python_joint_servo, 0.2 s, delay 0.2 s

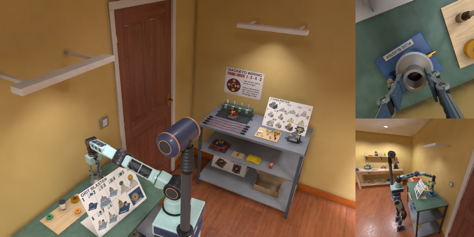R joints 0 74 -45 39 44 76 172, 710 -167 952, 3 -1 -100, 34 94 0, 43. Torso joints 429. Base. Camera -416 1130 2307, 32 -82 -48, -93 -37 1
arm.servo_j([0.004, 1.284, -0.778, 0.688, 0.767, 1.324, 3.008])
arm.gripper.move(0.043)
torso.move(0.429)
base.move(0.000, 0.000, 0.000)

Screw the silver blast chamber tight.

arm.servo_j([0.001, 1.284, -0.779, 0.687, 0.769, 1.325, 3.020])
arm.gripper.move(0.058)
